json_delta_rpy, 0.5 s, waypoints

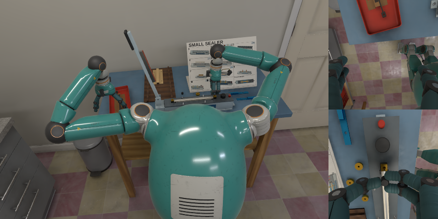R 403 -95 105, -3 1 -100, -99 -15 3, 4, tips 0 -11 129, 12 10 130, -12 9 130. L 183 404 173, 0 0 -100, 0 -100 0, 126, tips 0 75 145, 12 -74 147, -12 -74 147. Base. Camera -555 18 826, 74 13 -66, 11 -99 -8

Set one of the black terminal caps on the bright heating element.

{"right": {"position": {"x": 1.3, "y": -6.6, "z": -9.0}, "rotation": {"roll": -0.9, "pitch": -1.1, "yaw": 0.0}, "grip": 0.00, "thumb": {"thumb_x": 0.0, "thumb_y": 2.5, "thumb_z": -1.2}, "index": {"index_x": 0.0, "index_y": -2.6, "index_z": -0.8}, "middle": {"middle_x": 0.0, "middle_y": -1.5, "middle_z": -0.8}}, "left": {"position": {"x": -0.1, "y": 0.1, "z": 0.2}}, "base": {"forward": 0.0, "left": 0.1, "turn_left": 0.0}}
